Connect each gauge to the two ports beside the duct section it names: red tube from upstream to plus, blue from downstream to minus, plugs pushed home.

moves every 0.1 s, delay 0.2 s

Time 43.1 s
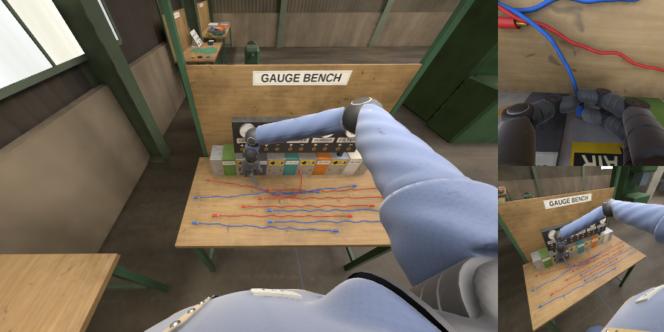C547 R503705423499596527400500498001t500485661i515504660m485512658e596570374

Rt500491499i500515501m500509502
R499497498t500495500i500506500m500504501
R500496498t500499500i500501500
R500495497
R500492496
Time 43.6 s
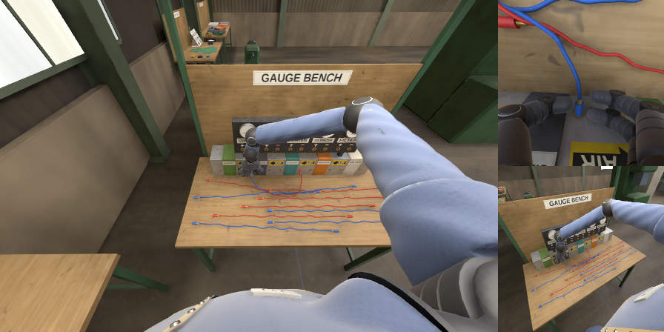C547 R503705423499596527400500497023t500476658i515523660m485522660e596569373

R499487494
R499483489500499500500
R499480482500498500500
R500479474500496500500e511488498
R500479468499494500500e512488497
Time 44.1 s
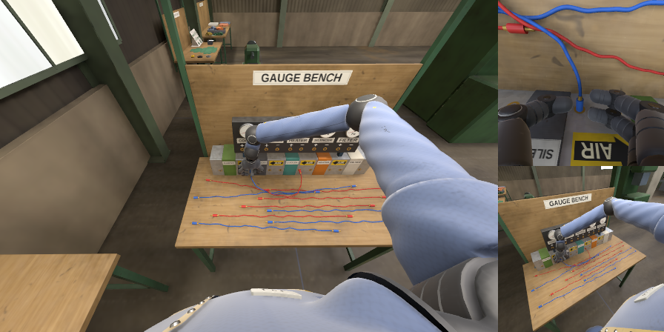C547 R503700420498596528400499497022t500477658i515522660m485522660e599567373

R502481468499491499500e517489496
R505485471499487499500e519491494
R508490478498481499500e522492492
R510493486497477499500e525492491
R511496490497475499500e523492491
